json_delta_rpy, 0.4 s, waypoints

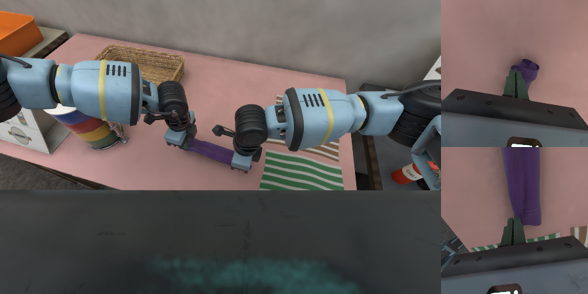R 380 -65 838, -1 0 -100, 96 -29 -1, 1. L 457 120 837, 0 1 -100, 95 -30 -1, 2. Base. Head 0 60. Camera 151 0 1354, 50 0 -87, 0 -100 0

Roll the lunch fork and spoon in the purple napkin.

{"right": {"position": {"x": -7.7, "y": 2.2, "z": -6.7}, "rotation": {"roll": 0.0, "pitch": 0.0, "yaw": -0.5}, "grip": 0.12}, "left": {"position": {"x": -6.8, "y": 2.4, "z": -4.6}, "rotation": {"roll": -0.4, "pitch": -0.4, "yaw": 0.4}, "grip": 0.12}, "base": {"forward": 0.0, "left": 0.1, "turn_left": 0.0}}
